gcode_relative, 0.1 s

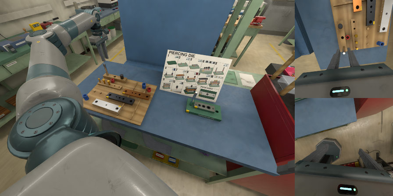R 439 -281 233, 0 0 -100, 0 -100 0, 128. L 481 813 207, 0 -1 -100, -92 -38 1, 31. Base. Head 42 48. Camera 113 55 643, 49 44 -75, 67 -74 0

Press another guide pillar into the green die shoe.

T2 G91 G1 X-1.8 Y4.9 Z-7.1 A0.0 B0.0 C0.0 S30.0
